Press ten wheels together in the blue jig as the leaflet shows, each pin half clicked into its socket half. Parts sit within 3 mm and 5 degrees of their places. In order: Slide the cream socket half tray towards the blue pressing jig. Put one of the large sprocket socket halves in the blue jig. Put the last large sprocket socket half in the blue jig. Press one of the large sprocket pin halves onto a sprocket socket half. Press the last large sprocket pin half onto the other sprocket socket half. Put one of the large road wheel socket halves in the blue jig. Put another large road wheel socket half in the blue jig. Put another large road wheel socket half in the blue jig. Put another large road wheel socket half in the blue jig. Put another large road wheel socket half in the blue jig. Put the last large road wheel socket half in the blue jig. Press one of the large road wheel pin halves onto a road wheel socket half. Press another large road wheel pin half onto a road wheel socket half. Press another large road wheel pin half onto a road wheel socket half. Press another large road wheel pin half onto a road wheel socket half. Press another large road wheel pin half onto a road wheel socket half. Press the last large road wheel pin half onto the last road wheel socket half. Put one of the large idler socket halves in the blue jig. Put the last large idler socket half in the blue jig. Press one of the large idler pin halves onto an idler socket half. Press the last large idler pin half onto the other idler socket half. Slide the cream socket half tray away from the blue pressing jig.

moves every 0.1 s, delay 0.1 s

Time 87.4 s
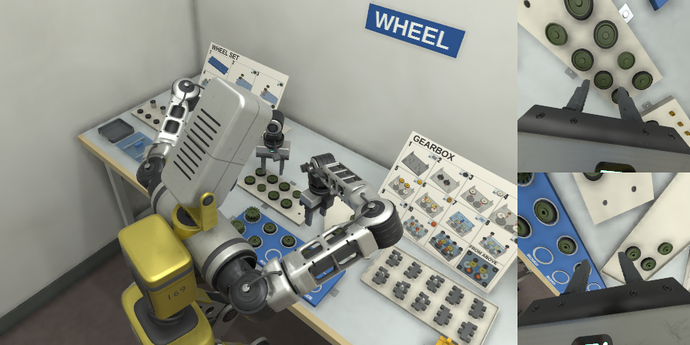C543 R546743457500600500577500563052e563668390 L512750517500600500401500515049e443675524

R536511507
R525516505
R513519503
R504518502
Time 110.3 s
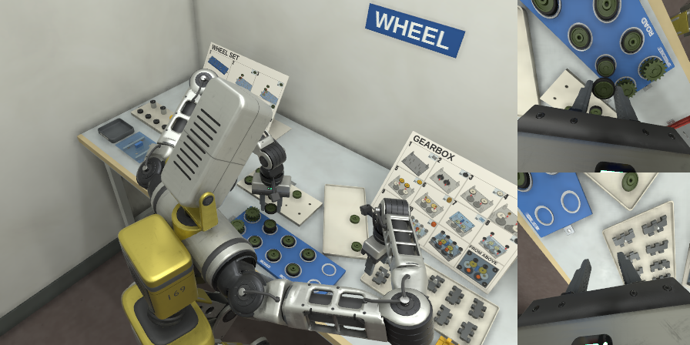C543 R578736409500600500577500563049e565672339 L508742464501600501401500514038e460661513

L476503463
L480506469
L487511479
L492515488
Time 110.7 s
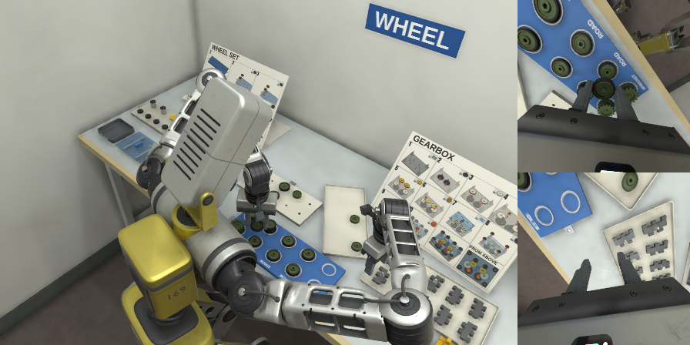C543 R578736409500600500577500563049e565671339 L498744449500600501401500514038e467657507

L497514495
L499510499
L500505500
hold
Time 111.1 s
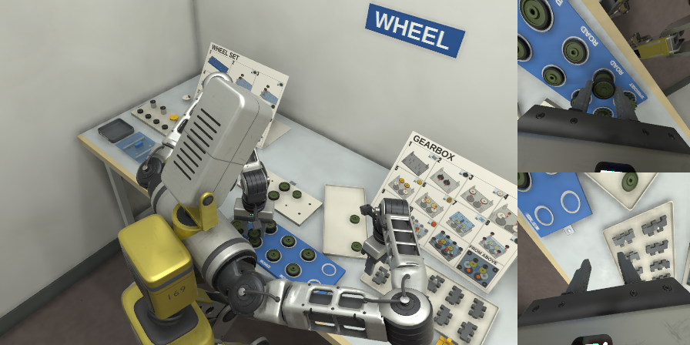C543 R578736409500600500577500563049e565671339 L496750447500600500401500514038e471659505

hold
L500502501501500501500
L501505501502500502500
L501507500
L500507500501500500500
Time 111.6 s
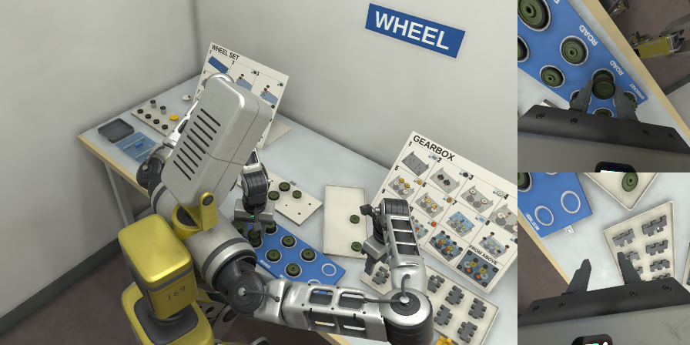C543 R578736409500600500577500563049e565671339 L497751447499600501401498514038e473660504

L500508500
L500508500
L500509500
L499509500
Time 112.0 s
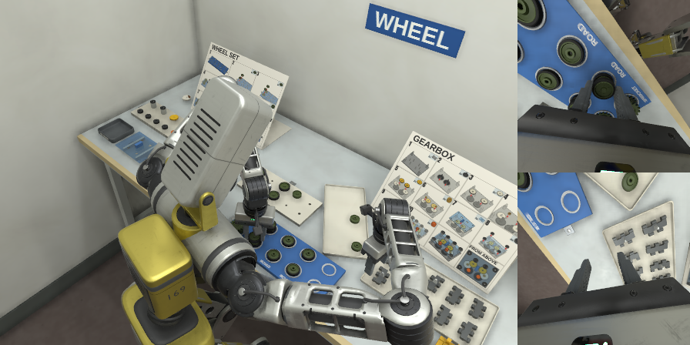C543 R578736409500600500577500563049e565671339 L497754447499600503401498514038e475661503

L500509500
L500512500
hold
L500510500e504503497
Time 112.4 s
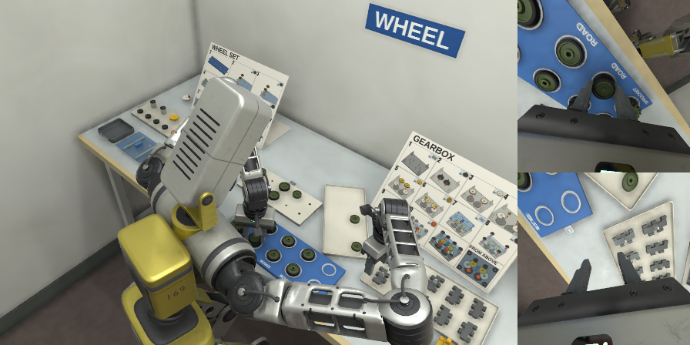C543 R578735409500600500577500563049e565671339 L497755447499600503401499514038e476662503

L499503500e500498498
L499495500
L499493500
L500495500
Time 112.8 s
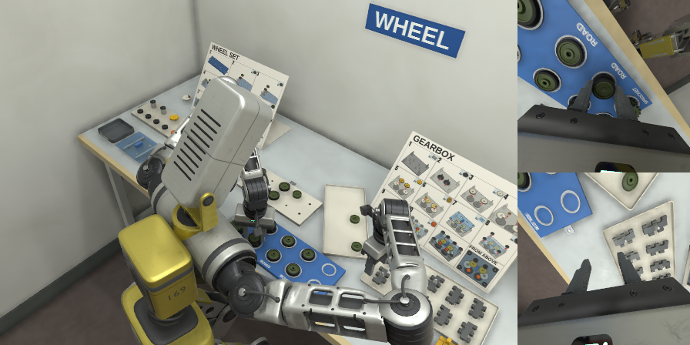C543 R578736409500600500577500563049e565672339 L497755447499600502401498514038e475661503

hold
hold
hold
L500503500
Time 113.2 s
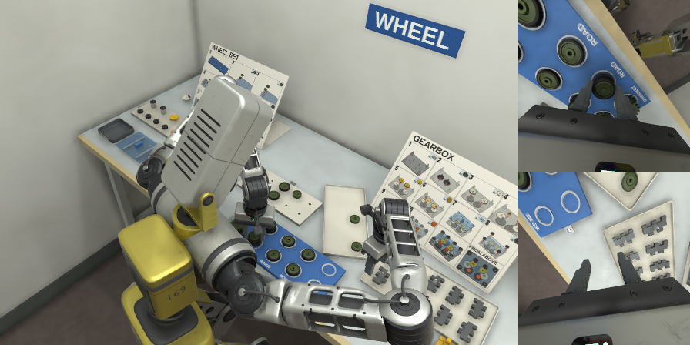C543 R578735409500600500577500563049e565672339 L497753447499600502401498514038e475661503

L500506500
L500505500
L500502500
hold
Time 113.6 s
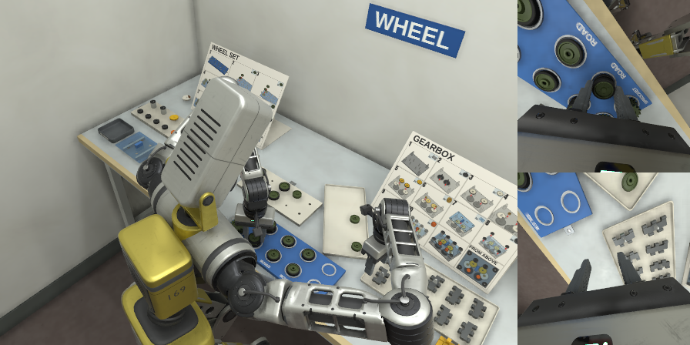C543 R578735409500600500577500563049e565672339 L497755447499600502401498514038e475661503

hold
L500501500500500500512
hold
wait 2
L500495500
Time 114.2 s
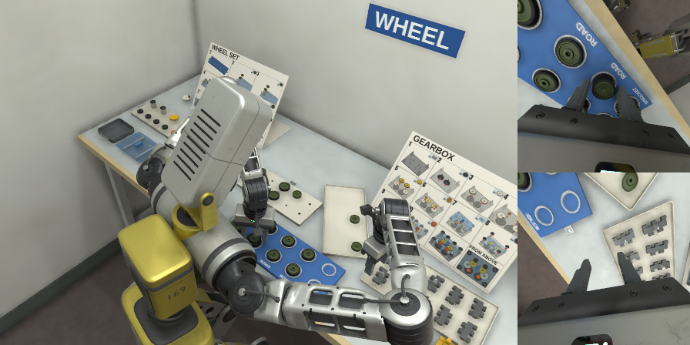C543 R578736409500600500577500563049e565672339 L497755447499600502401498514050e476662503

L500486500
L503477508
L507471521
L511475535499500500500
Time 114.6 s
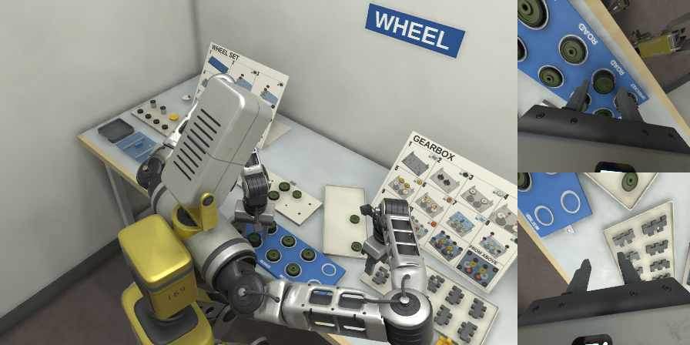C543 R578736409500600500577500563049e565672339 L497750449499600502401498514050e472659504

L514485545
L516494551
L517499552500500500500e474511517
L516501551500500499500e478510513
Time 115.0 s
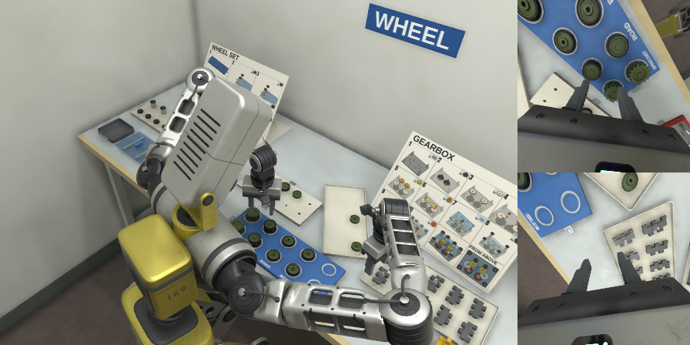C543 R578736409500600500577500563049e565672339 L503742467499600501401499514050e457661514

L516501549500500499500e482510511
L514503545e488511508
L513505539500500500500e493510506
L509510529
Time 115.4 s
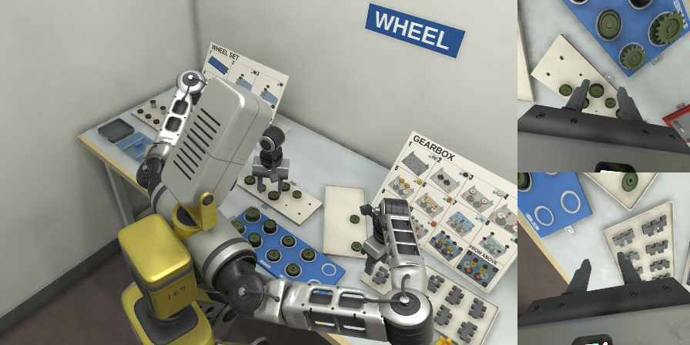C543 R578736409500600500577500563049e565672339 L509743487500600500401500514050e449666519

L506514518
L503515509
L501512503
L500508500500500499500
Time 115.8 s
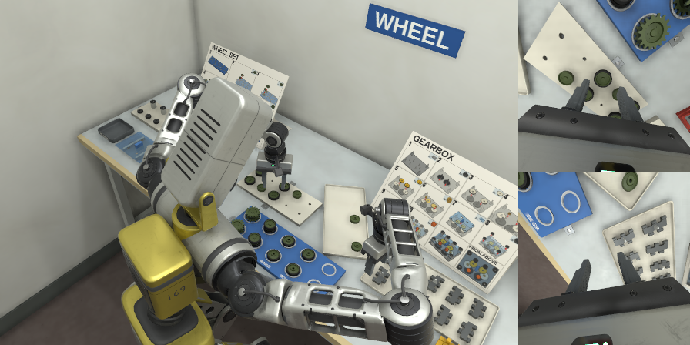C543 R578736409500600500577500563049e565672339 L512748497499600500401499514050e449670521

hold
hold
hold
L501506499
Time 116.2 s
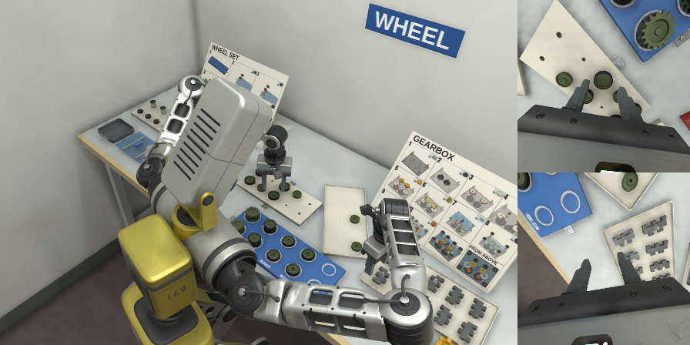C543 R578736409500600500577500563049e565672339 L512750497500600500401500514050e449671521

L501512499
L501516499
L501516499
L500515500
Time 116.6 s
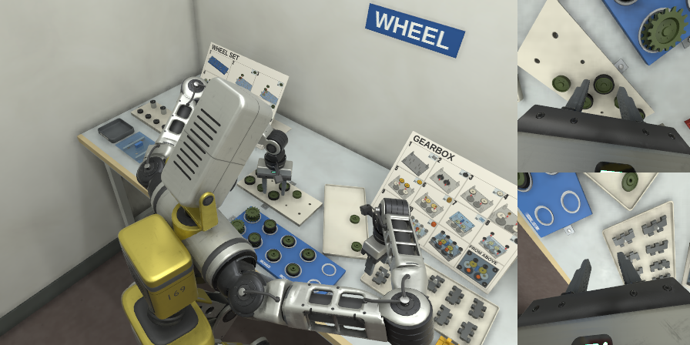C543 R578736409500600500577500563049e565672339 L513755496500600500401500514050e450673521

L500511500
hold
hold
L500500500
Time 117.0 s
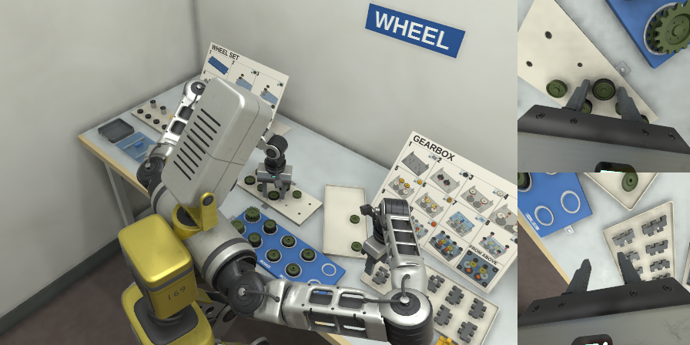C543 R578736409500600500577500563049e565672339 L513759496500600500401500514050e452675522

hold
L500500500500500500460
L500500500500500500460
L500500500500500500460
L500500501500500500490
L500499501500500500490
L500491500500499500490e499492498
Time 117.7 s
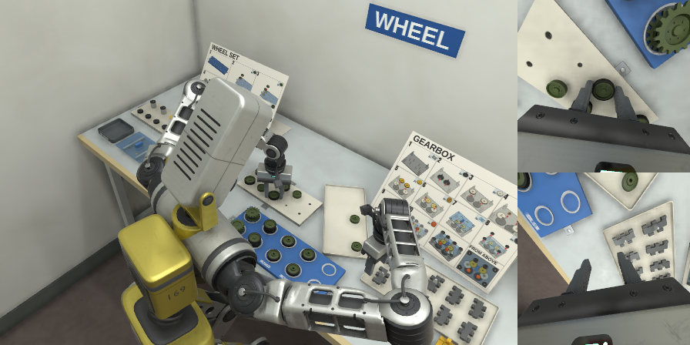C543 R578736409500600500577500563049e565672339 L513759496500600500401500514038e452675522

L500480499
L502468492
L504462481
L507470466
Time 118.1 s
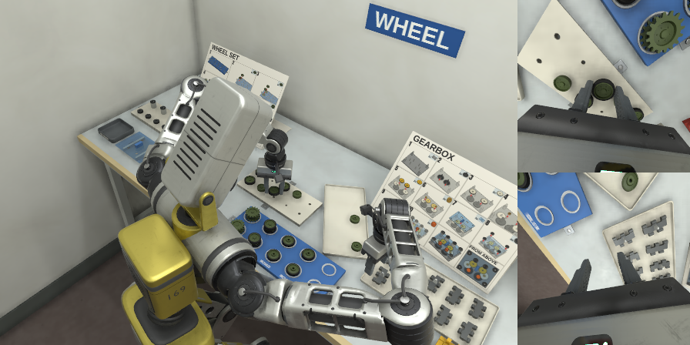C543 R578736410500600500577500563049e565671339 L513751495500600500401501513038e450671521

L510484453e527484484
L511494447e534486480
L511498446e536490478
L510500448e536494476
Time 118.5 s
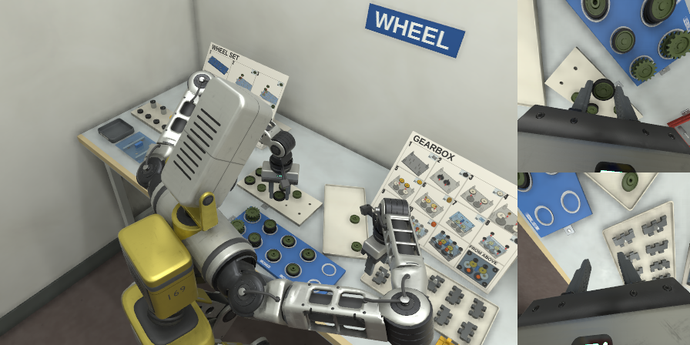C543 R578736409500600500577500563049e565672339 L517743477500600500401500513038e460664514

L510502450e534495475
L509504455
L508506463
L506510475
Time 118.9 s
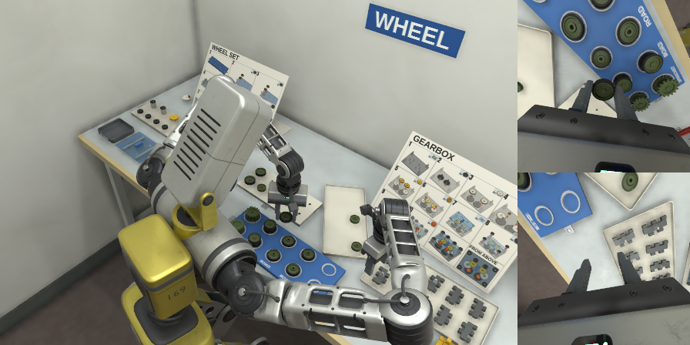C543 R578736409500600500577500563049e565672339 L521743455500600500401500513038e475661504

L503514486
L501514494
L500510498
L500505500
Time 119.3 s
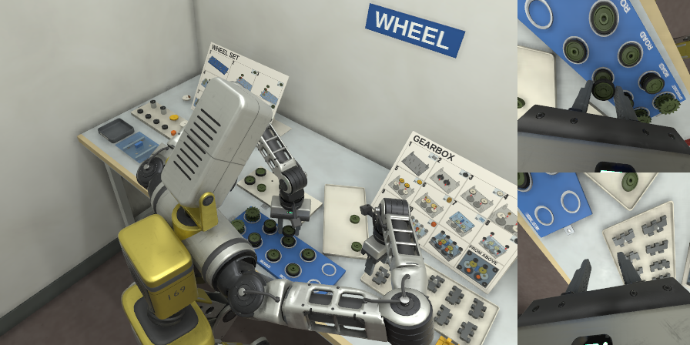C543 R578736409500600500577500563049e565672339 L522748448500600500401500513038e481664499

hold
hold
hold
L501503500
L501506499
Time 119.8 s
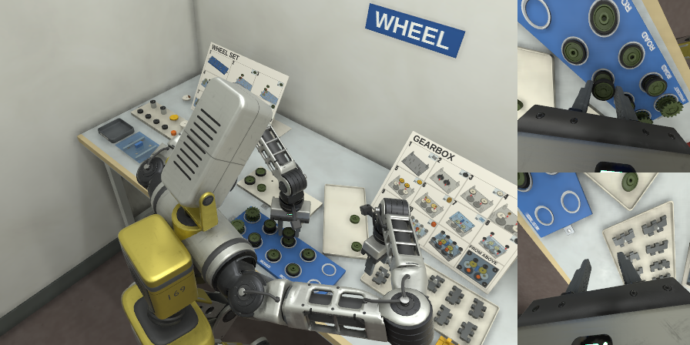C543 R578736409500600500577500563049e565672339 L522750448500600500401500513038e481664499

L500508499
L500508500
L500508500
L500508500
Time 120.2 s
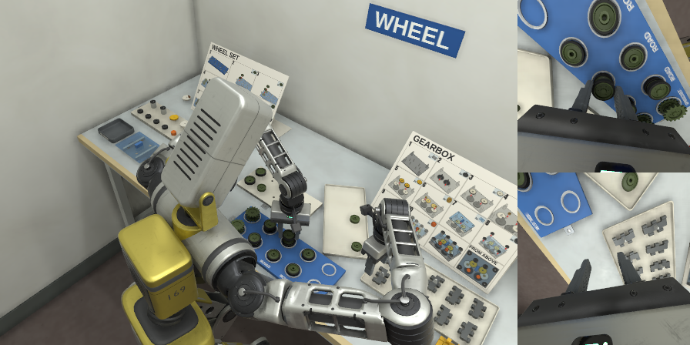C543 R578736409500600500577500563049e565672339 L523753448500600500401500513038e483666499

L500508500
L500509500
L501509500
L500512500
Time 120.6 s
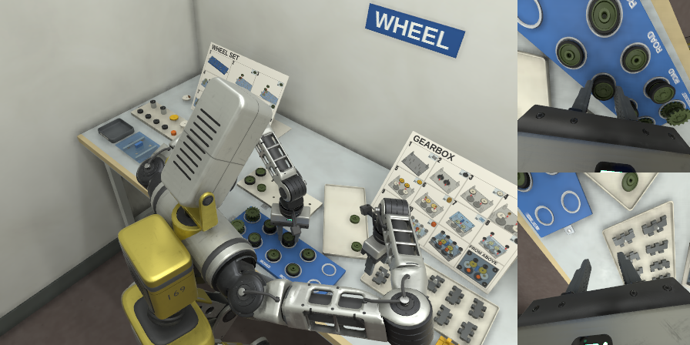C543 R578735409500600500577500563049e565671339 L523755448500600500401500513038e484667499

hold
L500510501
L500503501e500498498
L500496501
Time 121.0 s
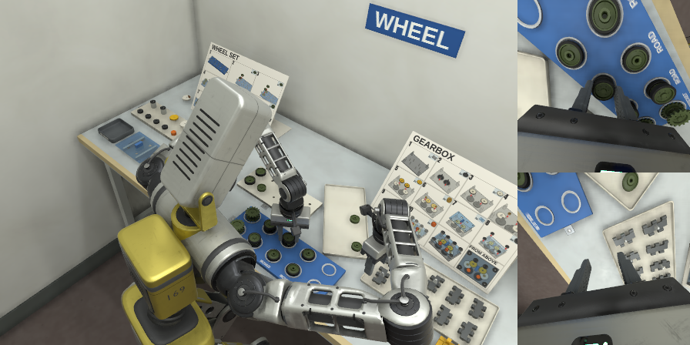C543 R578736409500600500577500563049e565672339 L523756448500600500401500513038e484668499

L500494500
L500494500
hold
hold
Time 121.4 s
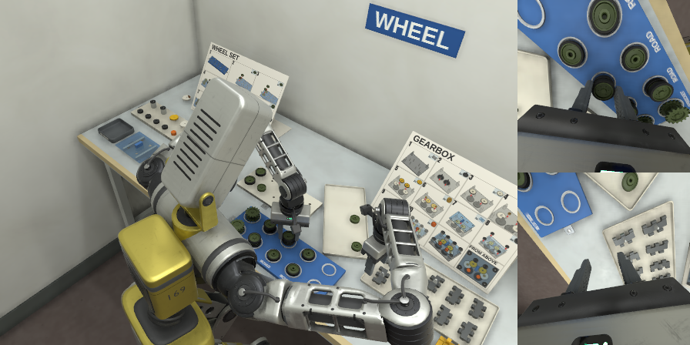C543 R578735409500600500577500563049e565672339 L523754448500600500401500513038e483666498

L500500500
hold
hold
L500504500
L500507500
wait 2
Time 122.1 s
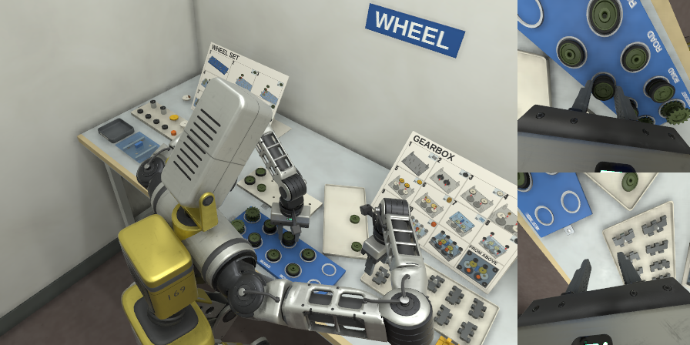C543 R578736409500600500577500563049e565672339 L523755448500600500401500513038e483667498

L500501500
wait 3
L500501500500500501512
hold
L500500499500500500500
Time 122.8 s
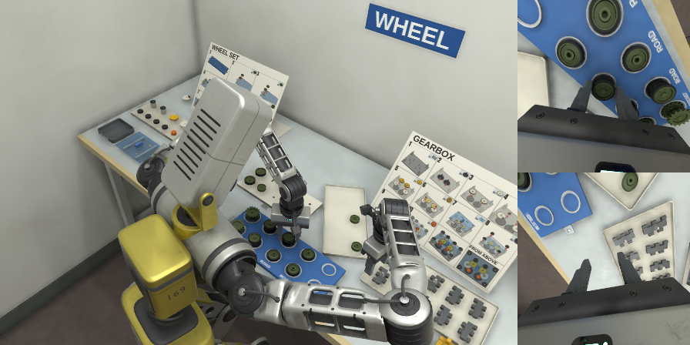C543 R578736409500600500577500563049e565672339 L523756448500600500401500513051e484667498

hold
L500495500
L500487500
L500478507
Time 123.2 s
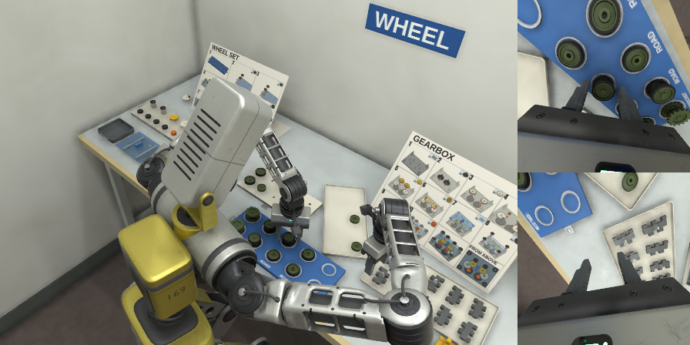C543 R578736409500600500577500563049e565672339 L523755448500600500401500513050e484667498

L500471520
L500474534
L500484545
L500493551e471500522
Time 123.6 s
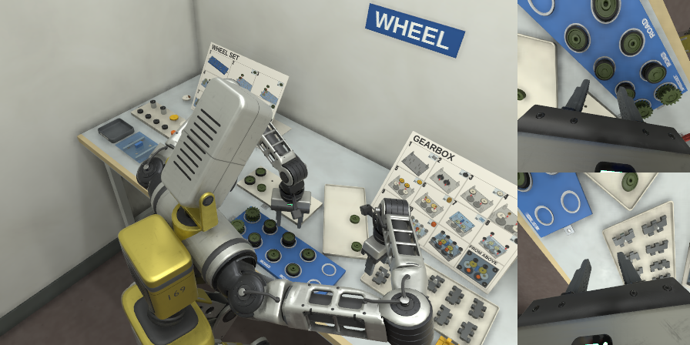C543 R578736409500600500577500563049e565672339 L523744455500600500401500513050e476663504

L499498552
L499500552
L499501553
L500501552
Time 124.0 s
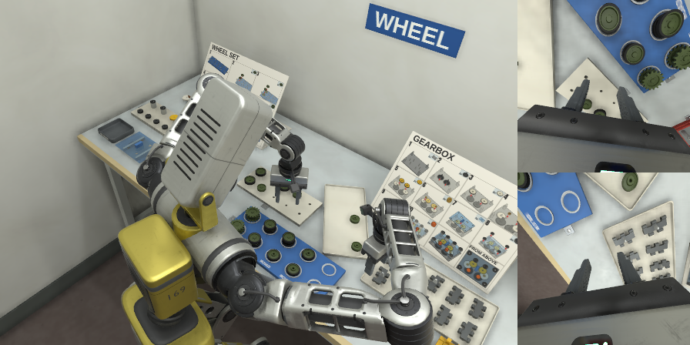C543 R578736409500600500577500563049e565672339 L522742478500600500401500513050e464665513

L500501549
L500503544
L499506538e490506506
L500510528
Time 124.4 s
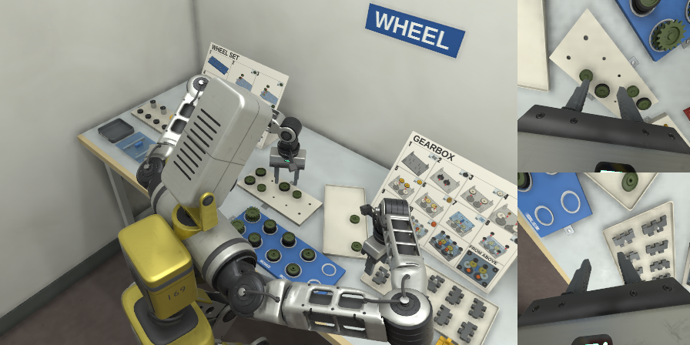C543 R578736409500600500577500563049e565672339 L522743499500600499401500513050e456670519

L501514516
L500515507
L500512502
L500507501
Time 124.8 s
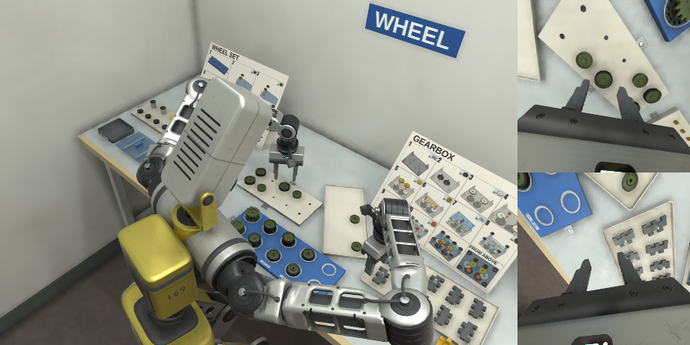C543 R578736409500600500577500563049e565672339 L522749507499600500401499513050e455673520

hold
hold
hold
L500505500
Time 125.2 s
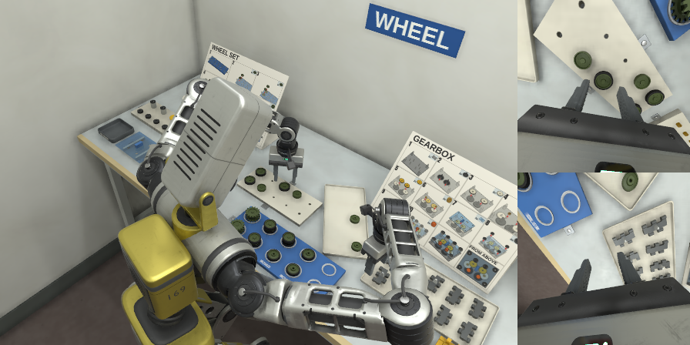C543 R578736409500600500577500563049e565672339 L522750507500600500401500513050e455673520

L500511500
L500516500
L501517500
L500515500
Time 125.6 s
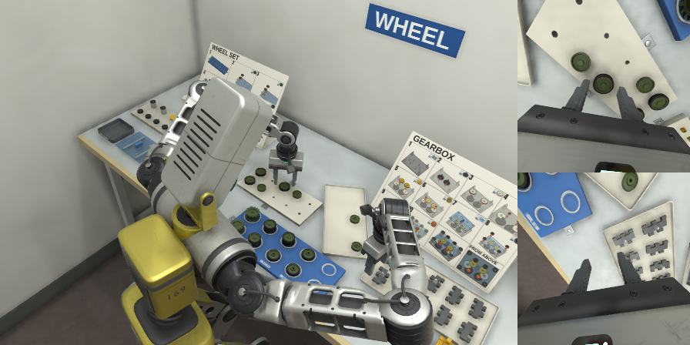C543 R578736409500600500577500563049e565672339 L522755507500600500401500513050e456675520

L500510500
L500505500
hold
hold
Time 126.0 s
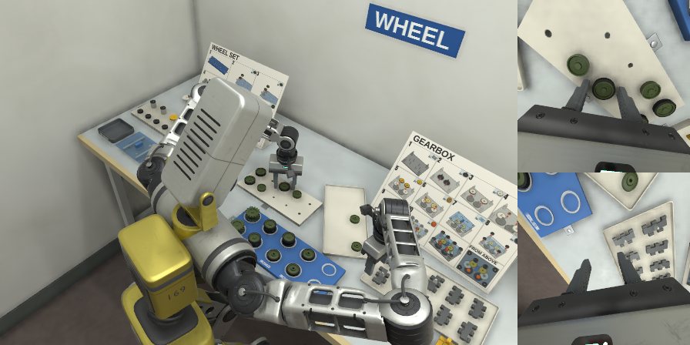C543 R578736409500600500577500563049e565672339 L522759507500600500401500513050e457678521

L500500500500500499460
L500500500500500499460
L500500500500500500460
L500500500500500500490
L500498500500500500490
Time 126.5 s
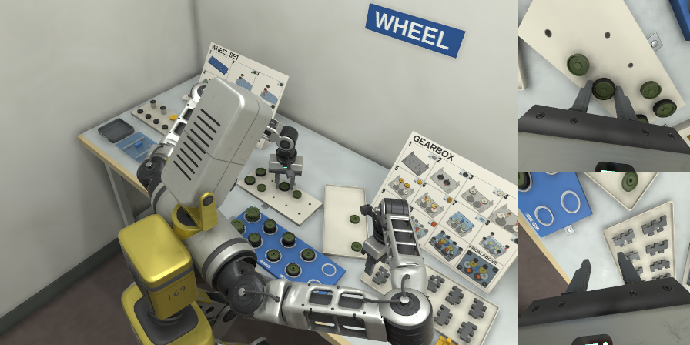C543 R578736409500600500577500563049e565672339 L522759507500600500401500513038e456678521

L500490500500500500490e499491498
L500480499e496487498
L498469491
L497463481
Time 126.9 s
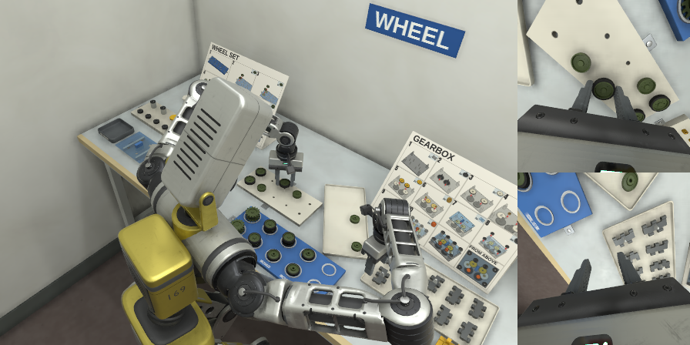C543 R578736409500600500577500563049e565671339 L522753507500600500401500513038e456675520

L495470465
L493483453
L491494447e512485489
L491499446
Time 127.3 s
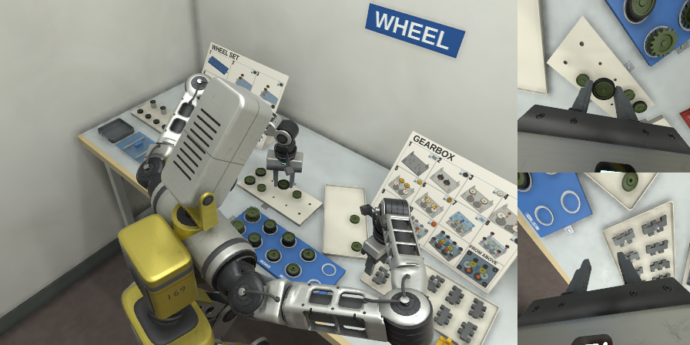C543 R578736409500600500577500563049e565671339 L520743491500600500401500513038e455668518

L491500445
L492500445
L492500445
L491500446
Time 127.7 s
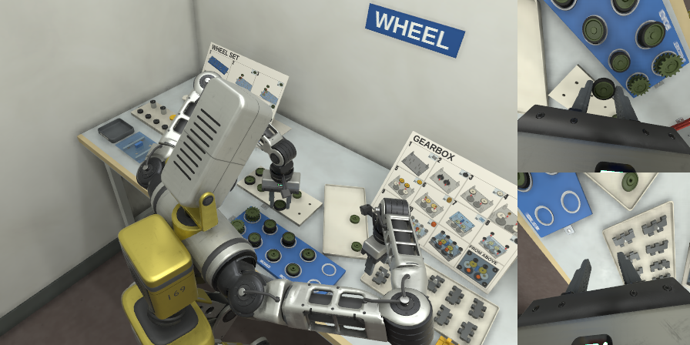C543 R578736409500600500577500563049e565672339 L516743467500600500401500513038e463663512

L491500447e527488474
L492501449
L493503455
L494506463
